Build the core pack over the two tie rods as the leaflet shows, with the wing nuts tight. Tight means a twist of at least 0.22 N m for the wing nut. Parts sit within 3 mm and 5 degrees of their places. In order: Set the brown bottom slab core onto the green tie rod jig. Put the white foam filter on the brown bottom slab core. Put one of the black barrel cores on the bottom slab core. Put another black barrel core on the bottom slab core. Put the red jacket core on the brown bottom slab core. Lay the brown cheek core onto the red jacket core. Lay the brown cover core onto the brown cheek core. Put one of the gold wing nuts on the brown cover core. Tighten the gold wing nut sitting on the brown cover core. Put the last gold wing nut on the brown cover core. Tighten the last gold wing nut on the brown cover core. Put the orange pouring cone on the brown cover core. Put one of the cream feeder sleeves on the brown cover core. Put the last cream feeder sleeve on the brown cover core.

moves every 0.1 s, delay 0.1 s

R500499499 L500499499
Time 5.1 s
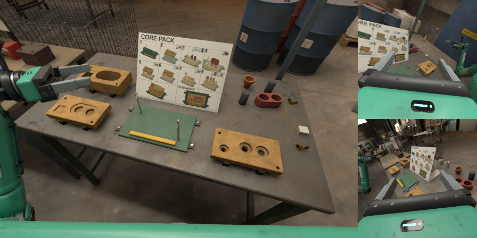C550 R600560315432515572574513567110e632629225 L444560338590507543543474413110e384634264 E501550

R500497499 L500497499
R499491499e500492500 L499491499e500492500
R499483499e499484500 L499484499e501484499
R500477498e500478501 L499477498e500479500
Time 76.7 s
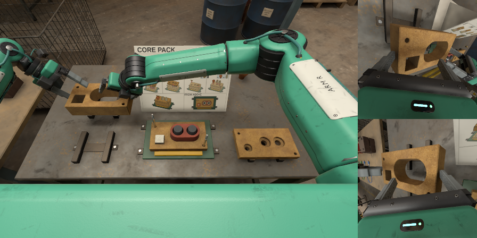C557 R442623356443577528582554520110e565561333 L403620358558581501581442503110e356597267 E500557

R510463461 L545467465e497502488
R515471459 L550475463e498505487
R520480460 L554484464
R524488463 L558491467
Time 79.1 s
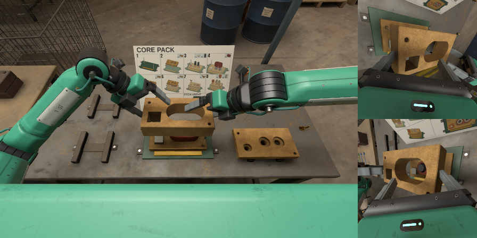C557 R520611327442577528582554519110e641550297 L481610330558582501582442501110e380612290 E500557

R484500495506495508500 L515501495504499491500
R484502494506495509500 L515502495505500490500
R484503494505495509500 L515503495505500490500
R484504494 L515504495
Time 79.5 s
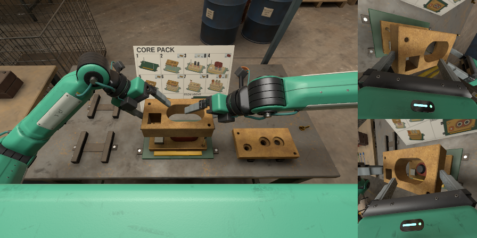C557 R520613327442575531582553523110e642553297 L481612329558581505581442499110e379614287 E500557

R484503495502495508500e497510503 L515505496501500491500
R484500495
hold
R484494495 L515495497
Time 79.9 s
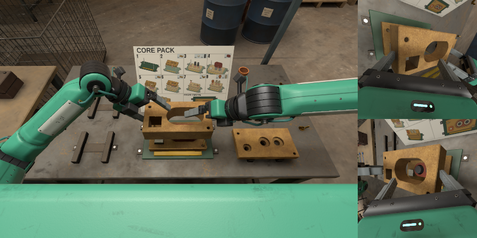C557 R520618326442575533582552524110e641556297 L481616329558581507581442499110e378615284 E500557

hold
R484495495 L515497497
R484505496 L515507497
R484517496 L515519497
R484525496e497526502 L515527497
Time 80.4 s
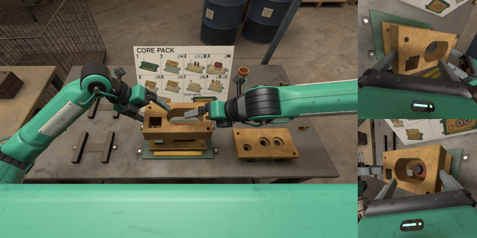C557 R520620326442575532582552524110e641558297 L481618329558581507582442499110e378616283 E500557

R484528495e495527502 L515530497
R484526495e495526501 L515527497
R485522496e496523500 L515522497
R485514496e495517501 L515515497
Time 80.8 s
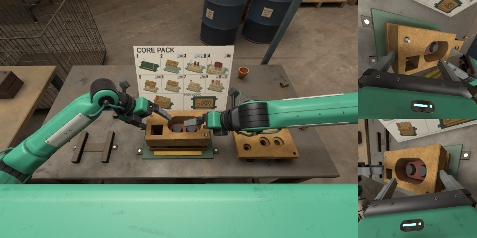C557 R520634326442575532582553524110e640567297 L481633329558581507581442499110e377620276 E500557

R484507496e496514501 L515509497
R484500496 L515502497
R484499496 L515500497
hold
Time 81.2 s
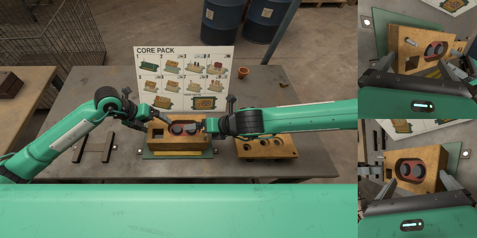C557 R520640327442575533581552525110e640572297 L481638329558581507581442498110e377622274 E500557

hold
R494498497 L505500497
R503496497 L496498497
R512488497 L491488497
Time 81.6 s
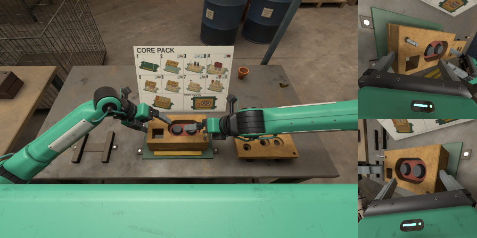C557 R520639326440573532580554527110e640571296 L481638329560579507580440498110e377622273 E500557

R521479497499499504500e519474480 L492475498
R534484496496499502500e523464474 L512470497
R548495496494499501500e524464465 L533470496499500499500
R555501497493500500500e526475456 L546471496
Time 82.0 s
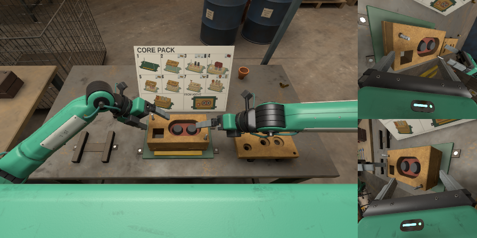C557 R533633325436572528577558526110e649562287 L483628328564577507577436498110e376620274 E500557

R556503496492501500500e523490451 L549473496499500500500
R555503495492500500500e520497450 L550477494499501500500
R553502495493499500500 L550483494499501500500
R551502495493500500500 L551489494499500500500
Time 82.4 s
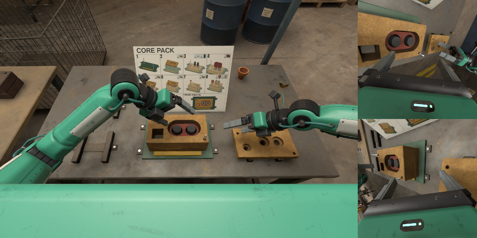C557 R557635324436574521577561518110e659555265 L504618326564577504577436499110e393623290 E500557

R552502495493500500500 L552493494
R552503495492500500500 L551499494499500500500
R552502495492500500500 L551504494
R552502495493500499500 L550509495499500499500
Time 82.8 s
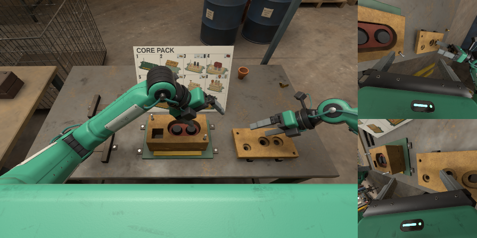C557 R578637322436575514577563512110e663556246 L525616325564577503577436500110e415625301 E500557

R552503495493500499500 L549515495
R551502496493500500500 L547522494
R548502496493500500500 L544528495499500500500
R539502497494500499500 L540531495
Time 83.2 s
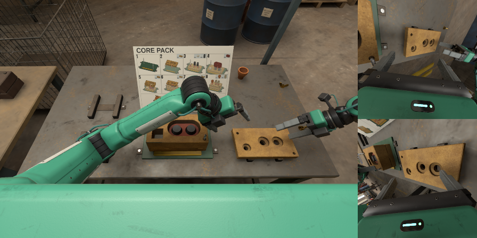C557 R604638320435576505576564504110e663556237 L550625322564577502577436501110e434627303 E500557

R528501498496500499500 L536531496499500499500
R513500498 L528524497
R502499498 L519517497
L508509498
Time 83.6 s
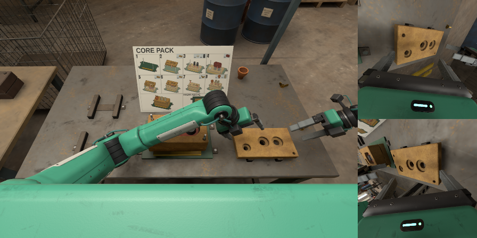C557 R614639320436577501577564501110e663556236 L565637321564577500577436502110e445630299 E500557

L501502499
hold
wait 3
R498499500 L498499499
R497499500 L497500500
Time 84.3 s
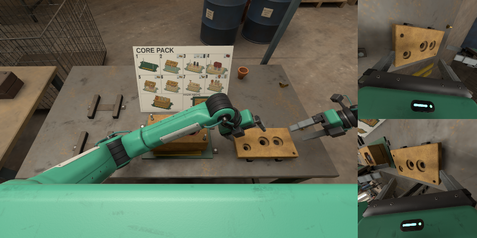C557 R614639320436577501577564501110e663556236 L567639321564577501577436502110e447630298 E500557

hold
hold
hold
R497509499 L502509498
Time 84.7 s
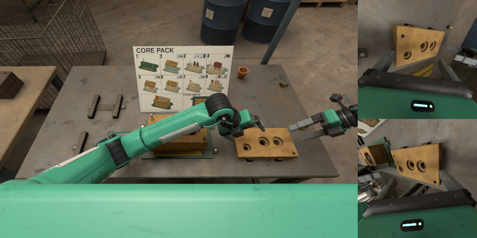C557 R614639320436577501577564501110e663556236 L566639321564577501577436502110e447630298 E500557

R494520499 L505520498
R493524499499499500500 L505523498
R493520499 L505519499
R491511499 L508511499
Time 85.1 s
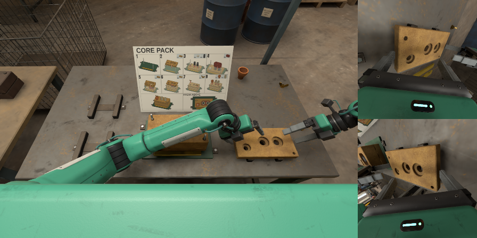C557 R612647320436577500577564501110e663557241 L568647321564577500577436502110e447632296 E500557

R488502499 L511503498
R487498498 L512499498
R482498498 L516498498
L516497498
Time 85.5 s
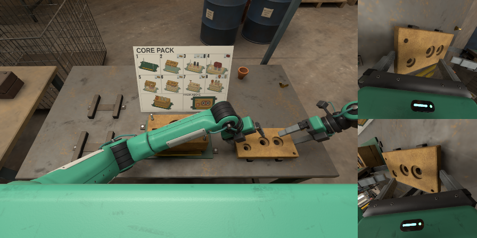C557 R610650320439579500579561500110e663557243 L570650321561580500580439502110e451632296 E500557

R482497499
hold
hold
R481486498 L512485497
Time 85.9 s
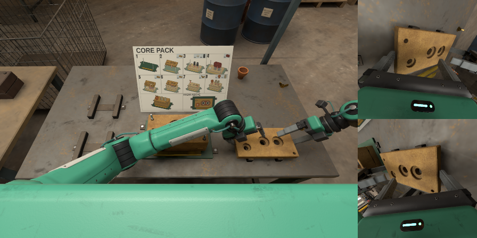C557 R610650320441581501581559500110e663557243 L571650321558582500581442502110e452630297 E500557

R478475498 L509474497
R468466499 L500463497
R458462499 L489459498
R450459500 L482456500
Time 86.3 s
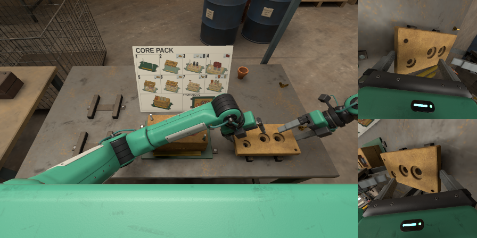C557 R605640321442581501581558500110e662556240 L566641322558582501582442502110e450629299 E500557

R446458501500499508500 L477455500
R443459501 L475456501
R441462501 L473460501
R438468501 L469466501
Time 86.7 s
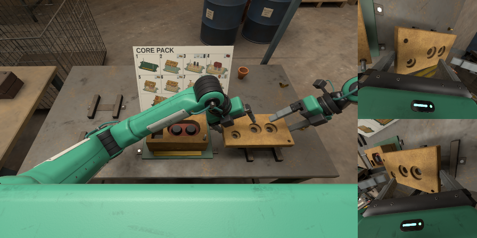C557 R589624323442582501582558500110e663555241 L551624323558582501582442502110e441625304 E500557

R435475501 L466473501
R431482501 L462481502
R430488501 L461487502
R429492501 L460492502
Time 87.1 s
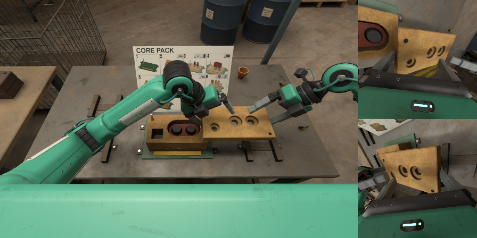C557 R568616325442582501582558500110e661554254 L529616325558582501582442502110e425622306 E500557

R430495501 L462494502
R432496501 L463495502
R434496500e475490552 L465495501e463506474
R435495500e472488551 L466496501e466506473
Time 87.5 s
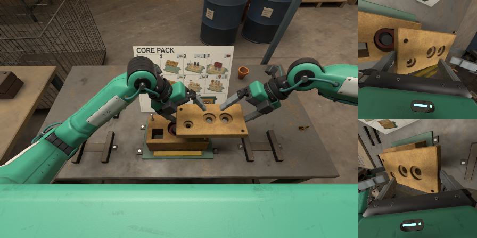C557 R545616327442581500581558500110e655554274 L507615328558582501582442502110e405621300 E500557

R438494500e472497546 L469496501
R441496500e470502543 L472496501
R444496500 L475497501
R455499499 L486501500
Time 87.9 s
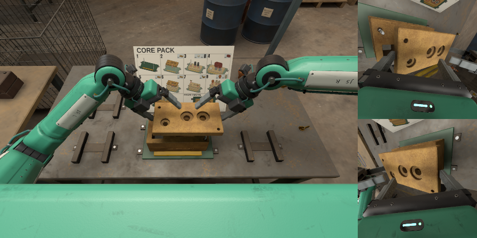C557 R526616329442582500582558500110e644548294 L488615329558581501581442502110e388618291 E500557

R466503498 L498504498
R477501497 L508501497
hold
hold
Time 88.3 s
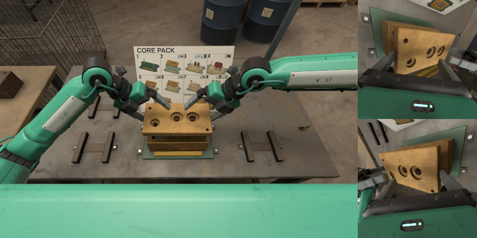C557 R519618330442582500582558500110e637548302 L481617330558581501581442502110e381617285 E500557

hold
L515497497
R484496497
R484500497501499509500 L515501496501500491500
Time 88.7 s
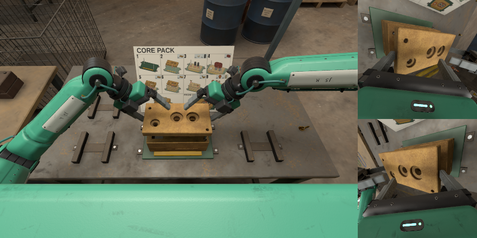C557 R519618330442582500582558500110e637548302 L481617330558582501582442502110e381617285 E500557

R485504496502499508500 L516505495502500490500
R485505496 L516507495
R485504496 L516505496
R485503496 L515504497
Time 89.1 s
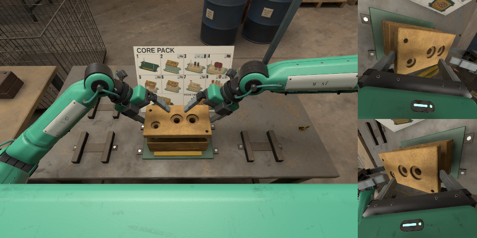C557 R519621330443582501582557501110e636549303 L481621330558581502581442501110e380618283 E500557

R485502497 L516503497
R484500497501499509500
L515497496
hold
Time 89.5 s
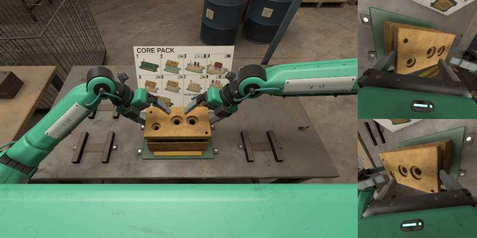C557 R519624330443582501582557502110e636551303 L481623330558581502581442501110e380619281 E500557

hold
R485505497 L516506497
R485514497 L516515497
R485515497 L516515497
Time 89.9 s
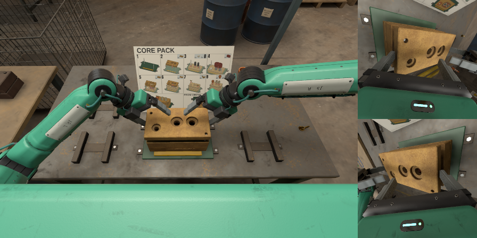C557 R519627330443582501582557502110e636552303 L481626330558581502581442501110e380620280 E500557

R484509496e496513504 L515509496
R484502496 L515504496
hold
hold
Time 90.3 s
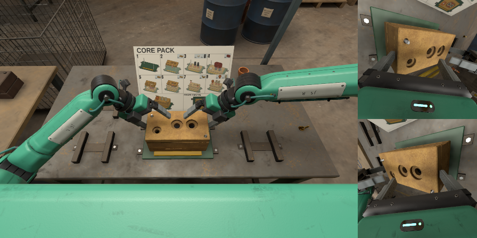C557 R519631330443582501582557502110e635554304 L481630330559581502581441501110e379621278 E500557

R494498497 L506500496
R503497497 L497498496
R510489498 L490489497500500493500
R518481501501501503497 L483480499502501497500
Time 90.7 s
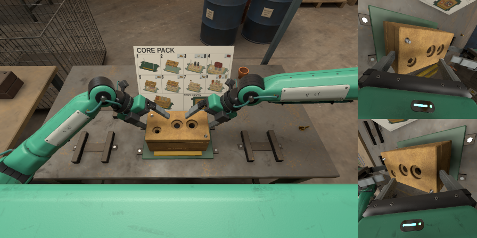C557 R521630329439579501579561502110e637555302 L480630329562578502578438501110e378621276 E500557

R529488512503503499500 L479483503506505503500
R539500523506506496497 L475492506509508507500
R543507529507507495500e514496480 L475499508511509509500
R544510530507507494497 L475501509512509509500
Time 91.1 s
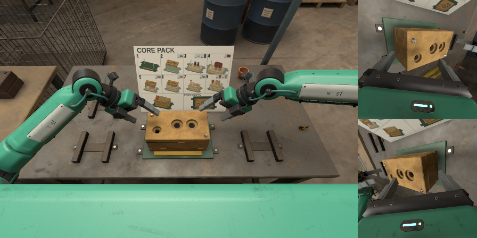C557 R535627337441580510581559501104e645554292 L470624332558581505581443488110e371615275 E500557

R544511530507507493500 L475501508513510509500
R544511529506507493497 L475501507513510509500
R543511529506507493500 L475500508513509508500
R544511529507507493500e505499491 L475500509513509508500
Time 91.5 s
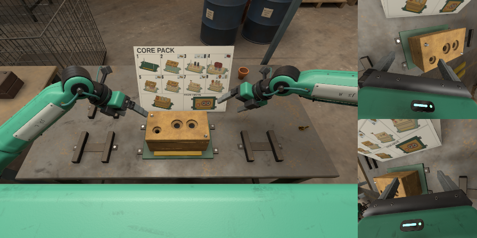C557 R555633350451584523586551498098e650554285 L459625336548587514584459466110e365609273 E500557

R544510529506507492500e504497494 L476500509514509507500
R544509529506507492495e502500497 L476500509515510506500
R544510529506507492500e502501498 L476500509514510506500
R544510529506507492497 L476499509514509506500
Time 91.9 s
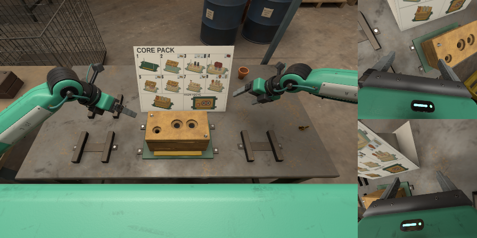C557 R575637364464586536591541493093e652553281 L448625340541587526581478446110e358603268 E500557

R544510529505507492500 L477499508514509505500
R544510529505507492497 L479499508514508504500
R544509529505507491500 L483499506511507503500
R544509528505507491497e495501509 L488499504508505502500
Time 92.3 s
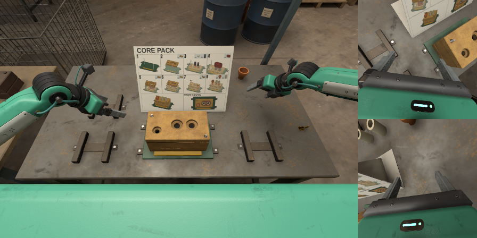C557 R595643377479587545594530486087e653555281 L439625344539584538574496433110e352596260 E500557

R544509528505507491500e494502510 L493499502
R545509528505507491497e493503512 Le500502498
R545510528504507491500e491505515
R544509528504507491497e490507516
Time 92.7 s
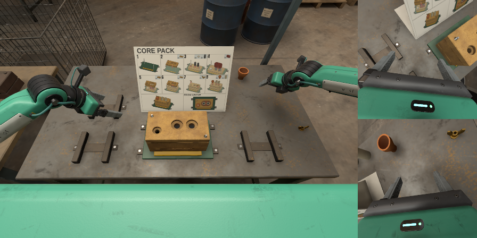C557 R615647389495585552596519478081e650556284 L436625345539582541572500431110e350593257 E500557

R544509528504507491500e488507518
R545509528504507491497
R542508526503507491500
R540508524503507491500
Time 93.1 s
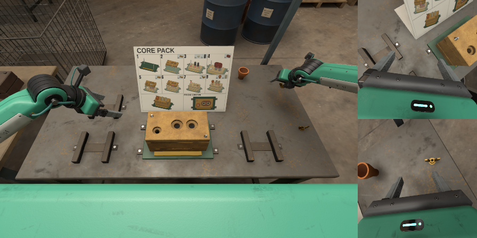C557 R635652402512582556595507469075e646559291 L436625345539582541572500431110e350594257 E500557

R532506520503505493500
R522504514502504495500
R511501507
hold
